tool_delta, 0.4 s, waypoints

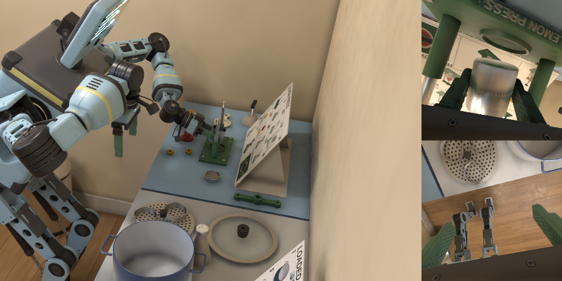R -167 803 1246, 0 100 0, -19 0 -98, 110. L 125 1060 1743, 92 36 -11, 6 14 99, 55. Base. Camera 1132, 5 53 85, 100 -9 0

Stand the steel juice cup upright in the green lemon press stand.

R500500500 L509500508507493519494 B500500500
